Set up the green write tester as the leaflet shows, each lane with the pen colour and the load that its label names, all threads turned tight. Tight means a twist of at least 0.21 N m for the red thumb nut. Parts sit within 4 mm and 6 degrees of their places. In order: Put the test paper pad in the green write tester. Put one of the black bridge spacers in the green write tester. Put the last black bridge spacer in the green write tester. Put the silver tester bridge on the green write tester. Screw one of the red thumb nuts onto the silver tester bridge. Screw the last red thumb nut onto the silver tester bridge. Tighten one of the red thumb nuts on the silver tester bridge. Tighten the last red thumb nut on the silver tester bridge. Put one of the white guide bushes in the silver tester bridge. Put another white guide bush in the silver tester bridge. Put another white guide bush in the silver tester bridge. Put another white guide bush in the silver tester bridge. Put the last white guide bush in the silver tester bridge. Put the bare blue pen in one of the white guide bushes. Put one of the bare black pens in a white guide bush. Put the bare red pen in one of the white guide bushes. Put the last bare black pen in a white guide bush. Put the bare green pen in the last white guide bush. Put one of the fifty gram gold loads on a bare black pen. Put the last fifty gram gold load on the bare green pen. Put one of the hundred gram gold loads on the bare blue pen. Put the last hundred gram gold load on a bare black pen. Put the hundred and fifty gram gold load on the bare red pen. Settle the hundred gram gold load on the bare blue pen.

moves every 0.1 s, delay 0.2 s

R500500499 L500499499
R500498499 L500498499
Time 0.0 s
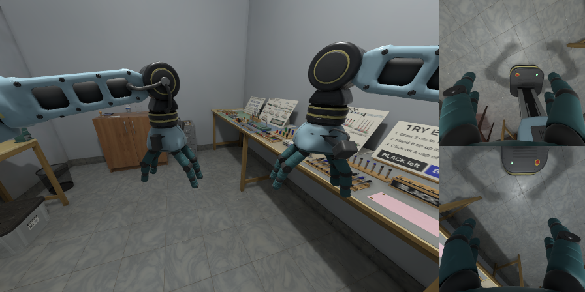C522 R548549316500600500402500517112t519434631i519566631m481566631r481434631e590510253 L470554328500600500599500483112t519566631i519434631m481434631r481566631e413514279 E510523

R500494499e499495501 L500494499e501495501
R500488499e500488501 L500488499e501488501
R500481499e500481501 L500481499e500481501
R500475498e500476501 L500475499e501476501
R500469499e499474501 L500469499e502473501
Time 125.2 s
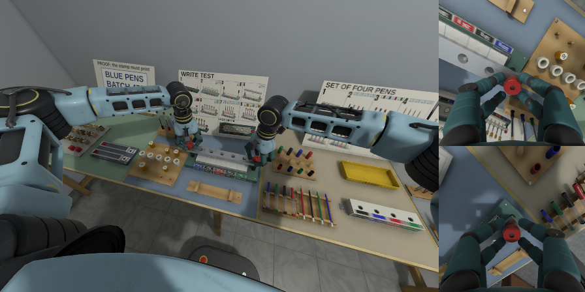C550 R536615331500600501555501416020t519482631i519518631m481518631r481482631e592544279 L469615348500600500403500474020t518518631i519482631m481482631r481518631e407546305 E515550

hold
Rt500505500i500495500m500495500r500505500 Lt500494500i500504500m500505500r500496500
R500500498500501500500 L501499498500501500500
R500500498500503500500t500505500i500495500m500495500r500505500 L501499498500503500500t500494500i500504500m500505500r500496500
R500500499500506500500t500505500i500495500m500495500r500505500 L501499499500506500500t500500499i500504500m500505500r500496500
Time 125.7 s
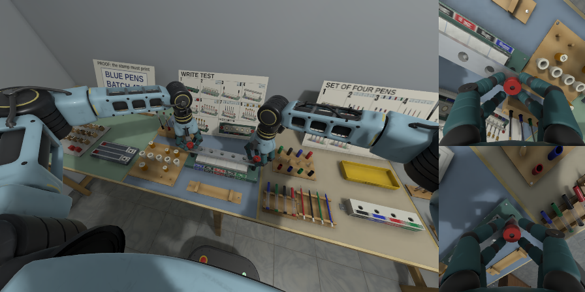C550 R536615331500600500557500417019t519482631i519517631m481517631r481482631e591544280 L469615348500600500404500473019t518517631i519482631m481483631r481518631e407546305 E515550

R501499499500516500500t500505500i500495500m500495500r500505500e498497501 L500500499500515500500i500504500m500505500r500496500
R501499499500527500500t500506500i500495500m500495500r500505500 L500500499500527500500i500504500m500505500r500496500
R501499499501545500500t500502499i500497499m500496499r500504499 L500500499500545500500i500504500m500505500r500496500
R501500499501560500500t500504497i500493496m500492496r500508496e499497500 L500499499500561500500i500499500m500505500r500496500
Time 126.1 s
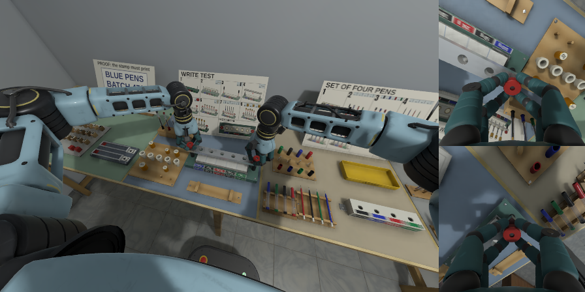C550 R536615331500600500551500414007t519489631i519512631m481512631r481488631e591544280 L469615348500600500402500479011t518514631i519487631m481489631r481513631e407546305 E515550

R501500499500570500500t500507496i500488494m500488494r500512494 L500499499500571500500m500504500r500496501
R501499499500574500500m500488494e496493501 L500499499501575500500i500504499m500502499r500499500
R501499499500575500500 L501500498501577500500t500496499i500510497m500506497r500495497
R501499499500576500500 L501500498501577500500t500493497i500515494m500510494r500490494e500499500
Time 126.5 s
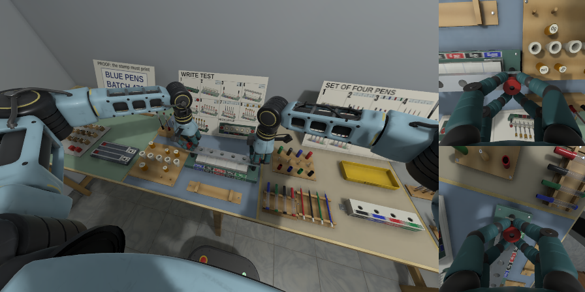C550 R536616331500600501494501400002t519491630i519509630m481510631r481491631e591543279 L469615348500600500408500538013t518515631i519486632m481494631r481509631e407547305 E515550

R501499499500576501500 L500499499500577500500t500492497i500516493m500512494r500488494
R501499499500576501500e497494501 L500499499500577500500
R501499499500576500500 L500499500501578500500
R501499499500576500500e495491501 L500499500501578500500
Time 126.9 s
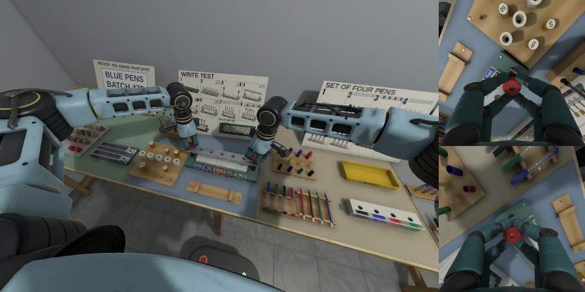C550 R536616331500600500420500440000t519492630i519508630m481510631r481491630e590542280 L469616348500600500470500595007t519512630i519488631m481496630r481508630e407547305 E515550

R501499499500576500500 L500499500501577500500
R501499499500576500500 L500499500501577500500
R501499499500575501500e496492500 L500499500501577500500e500499501
R501499499500575501500 L500499501501577500500
